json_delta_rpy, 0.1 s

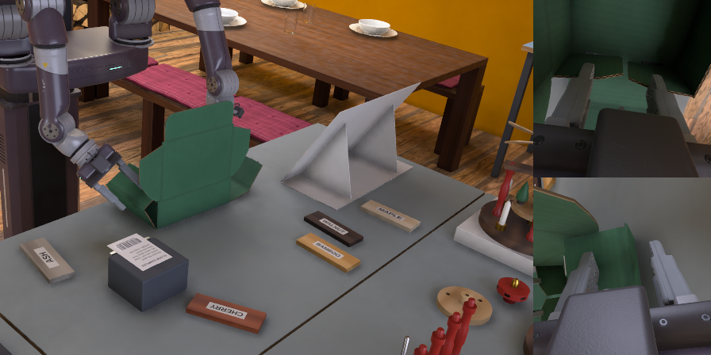R 520 -144 85, 67 42 -61, -1 -82 -58, 57. L 499 125 79, 0 -6 -100, -100 3 0, 58. Base. Camera 1610 -957 845, -58 68 -45, 72 69 12

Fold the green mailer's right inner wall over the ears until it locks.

{"right": {"position": {"x": -0.1, "y": 8.3, "z": 0.7}}, "left": {"grip": 0.62}}
